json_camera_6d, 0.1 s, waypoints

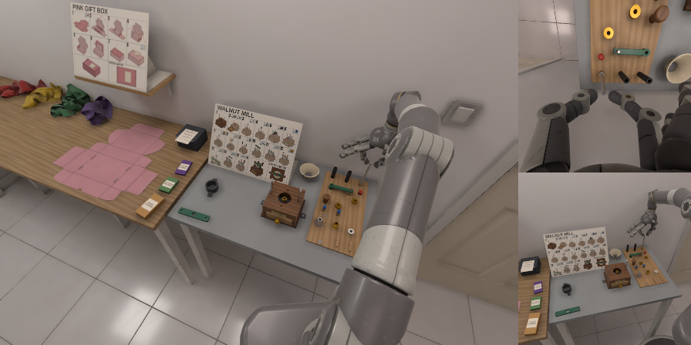R 472 -46 1032, -6 65 76, -92 -32 20, 18, tips 0 -25 175, 30 122 159, 0 17 177, -30 122 159. Base. Camera 900, 0 -67 -74
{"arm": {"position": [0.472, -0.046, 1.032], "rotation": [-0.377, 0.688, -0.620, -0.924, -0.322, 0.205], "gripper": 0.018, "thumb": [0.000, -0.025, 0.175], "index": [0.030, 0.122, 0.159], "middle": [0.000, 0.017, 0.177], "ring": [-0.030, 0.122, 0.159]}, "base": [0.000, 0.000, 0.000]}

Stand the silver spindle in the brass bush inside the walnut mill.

{"arm": {"position": [0.472, -0.034, 1.045], "rotation": [-0.387, 0.685, -0.617, -0.920, -0.328, 0.214], "gripper": 0.022, "thumb": [0.000, -0.025, 0.176], "index": [0.030, 0.125, 0.157], "middle": [0.000, 0.021, 0.178], "ring": [-0.030, 0.124, 0.157]}, "base": [0.000, 0.000, 0.001]}
